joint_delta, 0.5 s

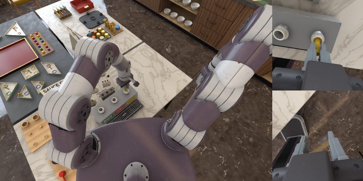R joints 45 38 -8 118 0 32 -45, 331 -457 1069, -1 0 -100, 1 -100 0, 48. L joints -29 33 34 85 -1 28 62, 414 -3 973, -1 2 -100, 54 -84 -2, 11. Torso joints 837. Base. Camera 6 -12 1694, 46 -7 -89, -15 -99 0

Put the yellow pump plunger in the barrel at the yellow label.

R499501500499500501501500 L500524507487500481500498 B500500500
